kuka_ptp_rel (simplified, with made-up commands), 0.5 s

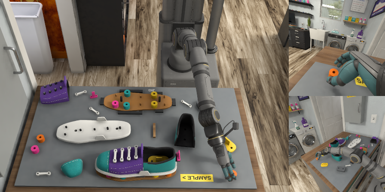R joints -4 54 3 54 39 20 -4, 745 146 900, 26 55 -80, 96 -20 17, 42, tips 13 12 104, 18 66 105, 3 66 105. Torso joints 441. Base. Camera 1361 -174 1997, -67 -1 -75, -2 100 1

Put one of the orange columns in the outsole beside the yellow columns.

PTP_REL {A1 0.43, A2 0.60, A3 0.86, A4 0.21, A5 0.22, A6 -0.78, A7 -0.94}
GRIP(27.6)
SET_thumb({thumb_x 0.0, thumb_y 8.0, thumb_z 0.7})
SET_index({index_x 0.0, index_y -8.4, index_z 0.8})
SET_middle({middle_x 0.0, middle_y -8.2, middle_z 0.0})
